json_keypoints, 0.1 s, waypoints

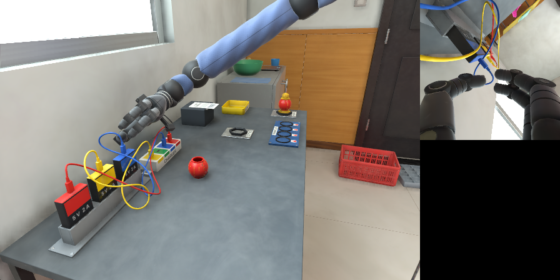R 865 -60 150, 6 98 -18, -74 17 66, 15, tips 0 -19 158, 15 18 160, -15 19 160. Base. Camera 456 441 397, 31 -86 -40, -95 -32 -3
{"arm": {"points": [857.2, -177.6, 172.0, 877.7, -62.8, 138.9, 852.1, -56.9, 161.7], "thumb": [0.0, -19.1, 157.9], "index": [15.2, 17.8, 159.5], "middle": [-15.2, 18.5, 159.7]}, "base": [0.0, 0.0, 0.000]}

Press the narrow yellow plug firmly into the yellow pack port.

{"arm": {"points": [844.8, -203.0, 191.6, 865.3, -88.1, 158.7, 839.5, -82.2, 181.8], "thumb": [0.0, -19.9, 158.2], "index": [15.2, 17.9, 160.5], "middle": [-15.2, 18.4, 160.6]}, "base": [0.0, 0.1, 0.000]}
